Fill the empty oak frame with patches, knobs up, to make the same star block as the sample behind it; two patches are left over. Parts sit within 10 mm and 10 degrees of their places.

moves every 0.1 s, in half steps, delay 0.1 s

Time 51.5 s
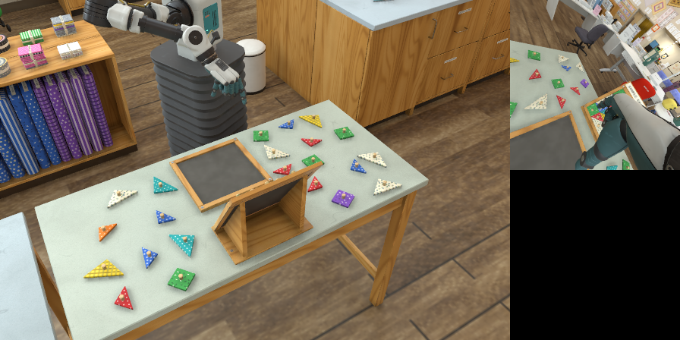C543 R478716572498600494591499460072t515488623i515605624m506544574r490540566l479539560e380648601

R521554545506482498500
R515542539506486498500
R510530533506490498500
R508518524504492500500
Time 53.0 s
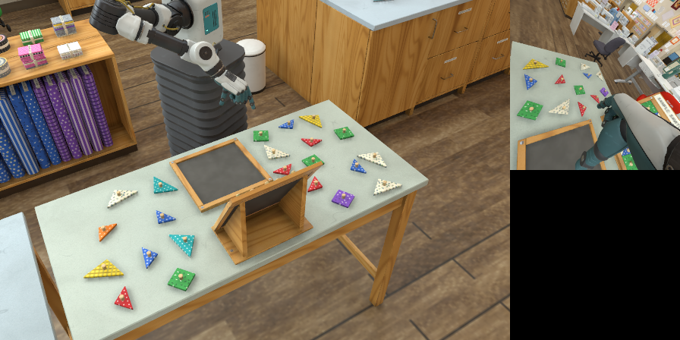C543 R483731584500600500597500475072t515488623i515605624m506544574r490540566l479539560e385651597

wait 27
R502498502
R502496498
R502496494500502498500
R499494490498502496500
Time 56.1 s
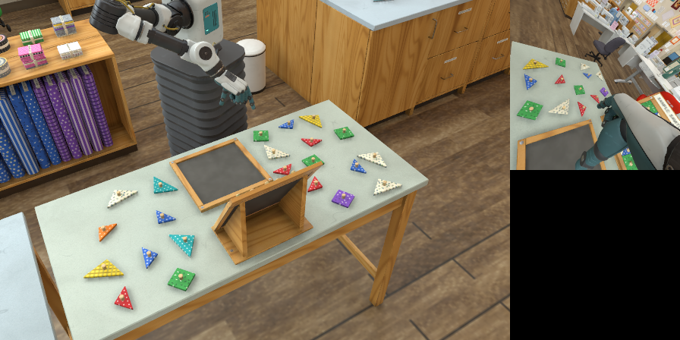C543 R483730584500600500597500475072t515488623i515605624m506544574r490540566l479539560e385651597

R499494486496504496500
R499494480496504496500
R496494476496506496500
R496494474496508494500
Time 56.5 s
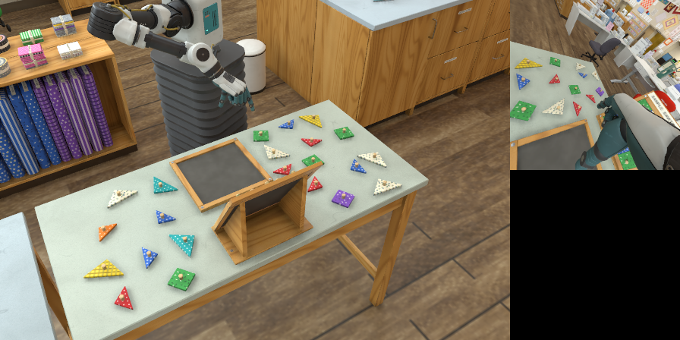C543 R483730580503600498596496472072t515488623i515605624m506544574r490540566l479539560e382655596

R496496472496508494500
R494496468494510494500
R492496466494510494500
R492498464496512494500
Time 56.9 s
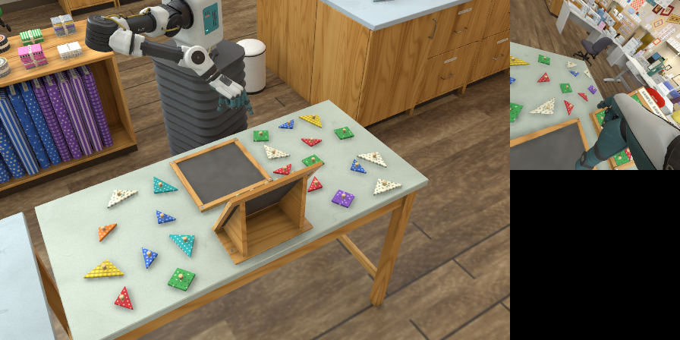C543 R481729573507600494594491466072t515488623i515605624m506544574r490540566l479539560e377665595

R489502463496512494500
R489506463496514494500
R489508463498514494500
R489512463498516494500
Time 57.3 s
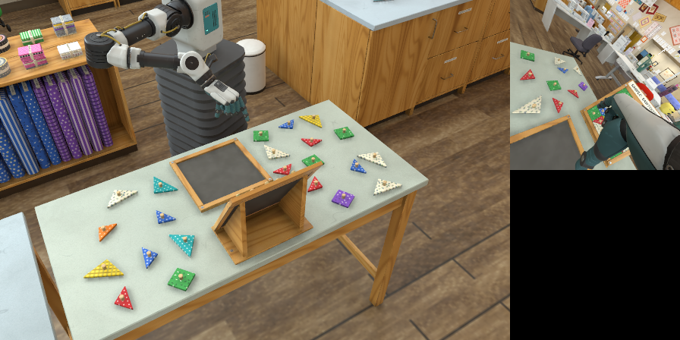C543 R479730565511599490590486458072t515488623i515605624m506544574r490540566l479539560e372680595

R490516465498518494500
R490520469500518496500e501612512
R490526473502518496500e511616513
R494532476504516498500
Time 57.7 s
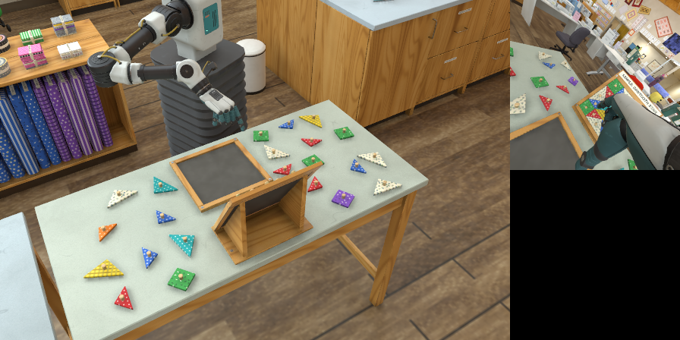C543 R476735557513598489583483447072t515488623i515605624m506544574r490540566l479539560e371698596

R497534478506516498500
R501538486506516500500
R503540492506514500500
R508540497506512502500
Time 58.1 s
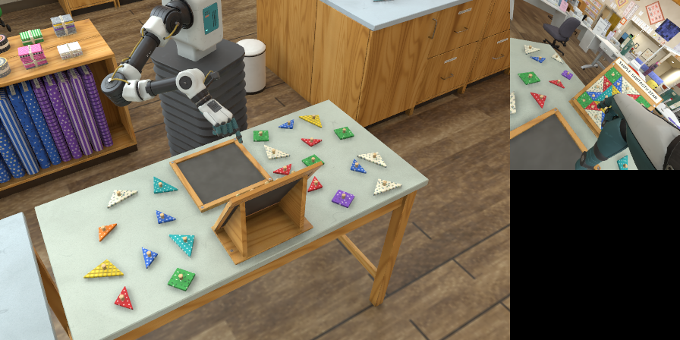C543 R475742553514599492576484437072t515488623i515605624m506544574r490540566l479539560e377721600

R512540499504510504500
R518536505502506504500
R523534510502502504500
R529532514502500506500
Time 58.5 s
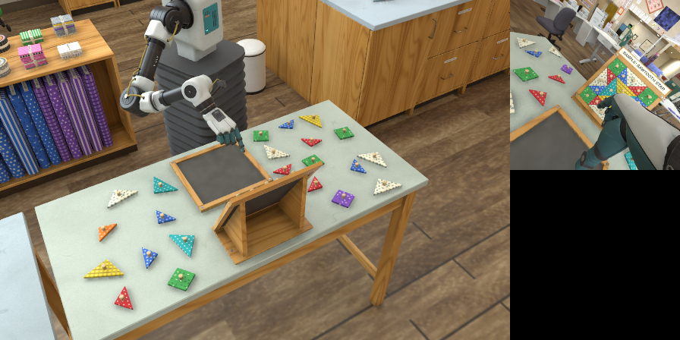C543 R477751553512599494573488433072t515488623i515605624m506544574r490540566l479539560e389739606

R535530518
R540528521500496504500
R542524525500494504500
R544520527500492504500
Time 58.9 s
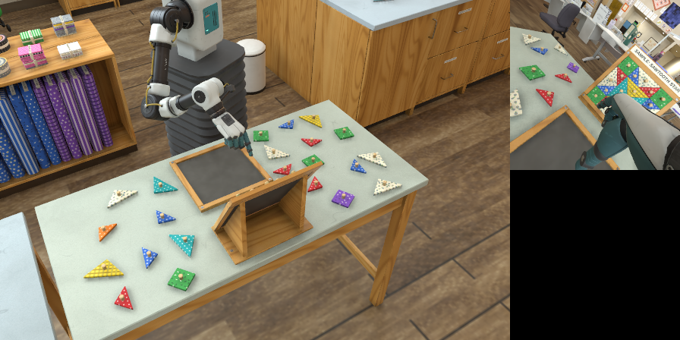C543 R484758557509600496574491434072t515488623i515605624m506544574r490540566l479539560e404752614

R546514531500492504500
R546512533500492506500
R546510535500492504500
R545508537500492504500
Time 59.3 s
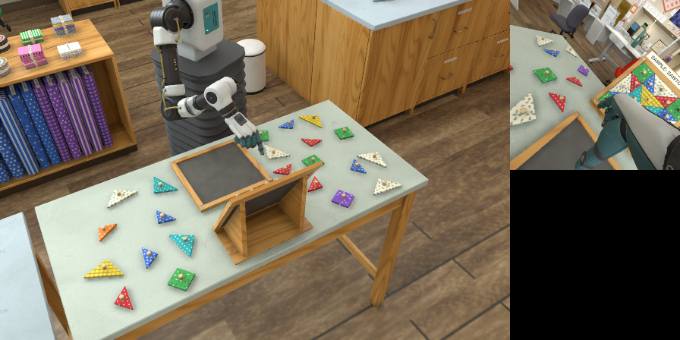C543 R494762563506600497578494438072t515488623i515605624m506544574r490540566l479539560e421758622

R543506537502490504500
R543500537502490504500
R539500535502490504500
R535498536500492504500
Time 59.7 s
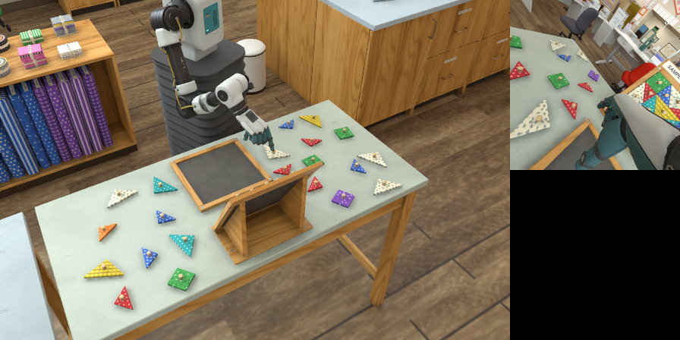C543 R502763570503600498582497443072t515488623i515605624m506544574r490540566l479539560e434761630

R530496534500492504500
R528494530502492502500
R524494526502494502500
R519496521500494502500
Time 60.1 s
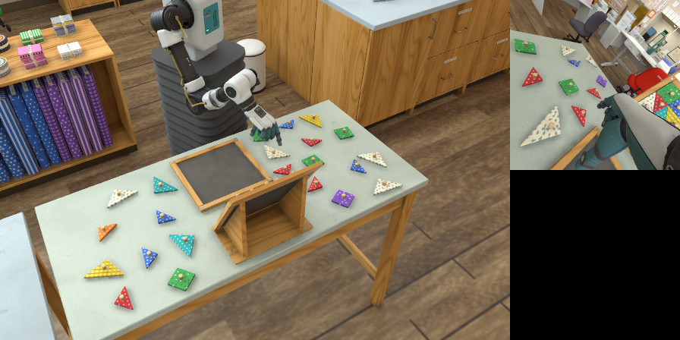C543 R508763577501600500586499448072t515488623i515605624m506544574r490540566l479539560e444760636

R515496519
R509494513500498500500
R505494510502498500500
hold
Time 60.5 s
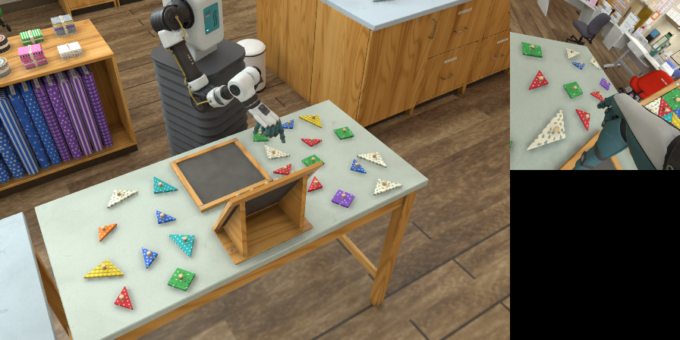C543 R511763580500600500587500450072t515488623i515605624m506544574r490540566l479539560e448760640

hold
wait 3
R498496504
hold
hold
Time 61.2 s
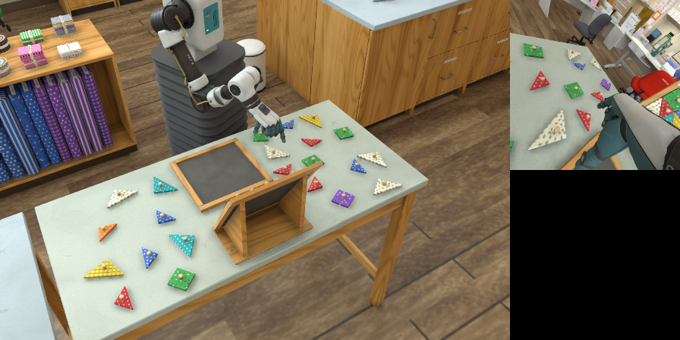C543 R511763580500600501587500451072t515488623i515605624m506544574r490540566l479539560e448760639

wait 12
R502502506498494500500t500510502i500484502
R505508512498488500500t500512502i500483502
R505516518500480500500t500513501i500485501
R507522522500472500500t500510500i500489500
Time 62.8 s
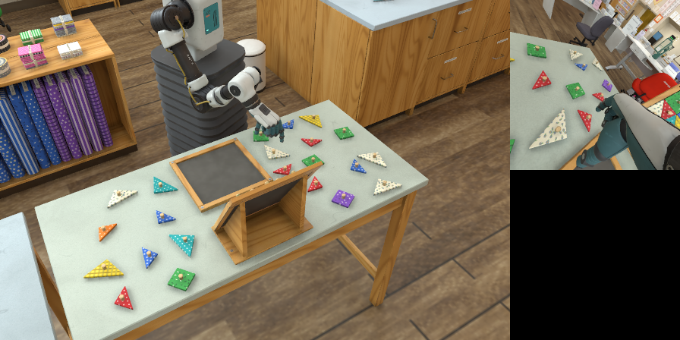C543 R512764581500600500589500455058t515496625i515592626m506544574r490540566l479539560e448760640

R508528524500468500500t500509500i500489500
R510530523500468500500t500510500i500489500
R510532523500468500500t500510500i500490500
R512534525500466500500t500509500i500494500
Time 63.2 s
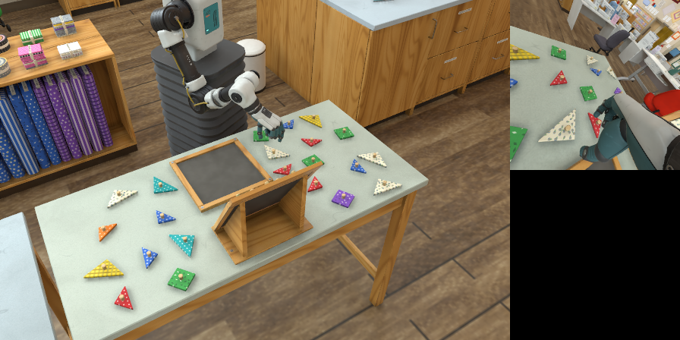C543 R513770585500600500597500474039t515508625i515579626m506544574r490540566l479539560e445761640

R510534523500468500500t500509500
R509532521500472500500t500501499i500495499
R507528516500480500500t501512497i502484496m500500498r500500498l500500498
R505524514500486500500t500503499i500497499m500499500r499500500l500500499
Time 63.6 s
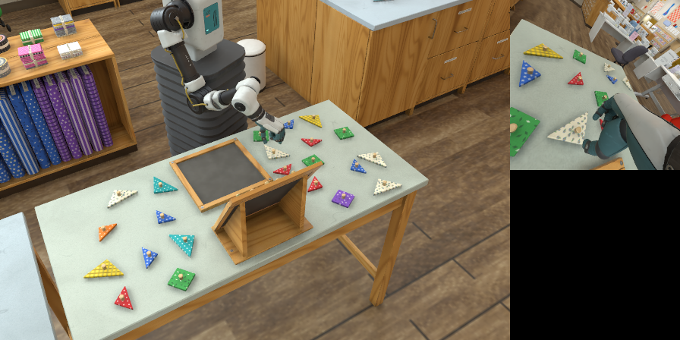C543 R515777589500600500600500497025t515518625i515572626m506544574r490540566l479539560e444762641

R503512508500492500500t501513498i501492498m500500498r500500498l500500498
R500502506t499498501i498510502m500500501r500500501l500500501
hold
Rm500500502
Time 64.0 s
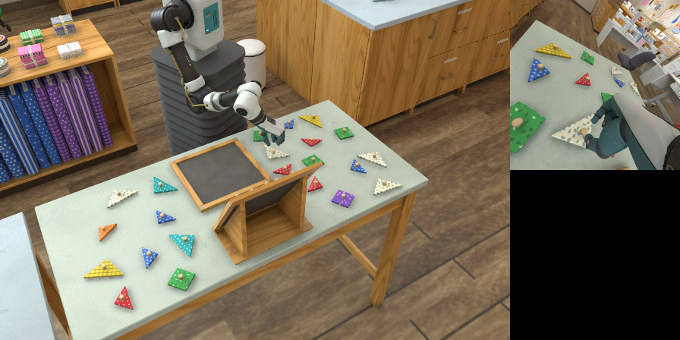C543 R516781591499600500600501503012t516527623i516564624m506543573r490540565l478539558e443762641

hold
R500506502t500505500i500495500
R500526502
R498538502i500495500
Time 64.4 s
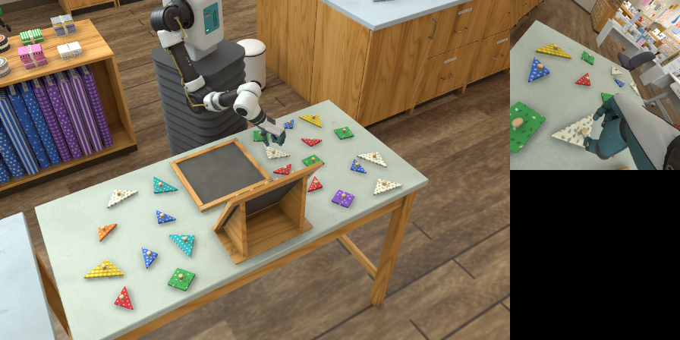C543 R516781591500600500600500503020t515523624i515572625m506543574r490540566l478539560e443762641

R498534504t500504500i500495500
R500522504498500498500t500503500i500495500
R500514502t500503500i501494500
R500506502t500503500i501494500
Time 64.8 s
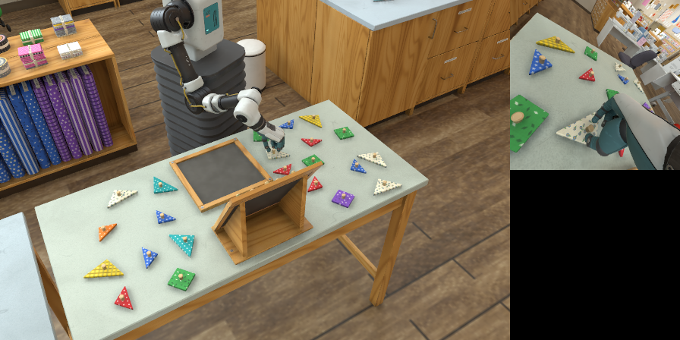C543 R516788591500600500600500503011t515529624i515565626m506543574r490540566l478539560e441763643

Rt500503500i501494500
Rt500503500i500494500
Rt499504500i500494500
Rt500499500i500498500
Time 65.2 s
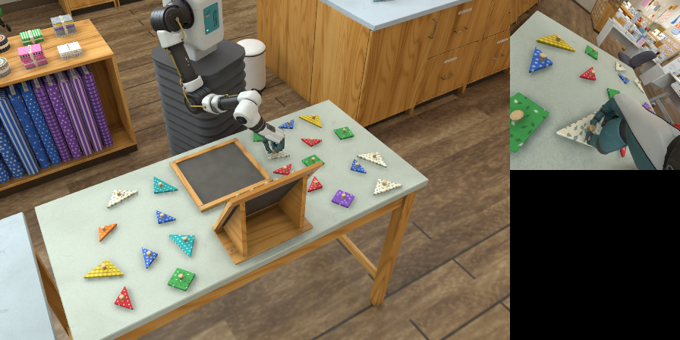C543 R516790591500600499600500503005t515532624i516558626m506543574r490540566l478539560e441764643

R500498502t500504499i501495498m500500499r500500499l501500499
Rt501505498i501494497m500500497r500500497l501500497
Rt501508498i501493498
Rm500500497r500500497
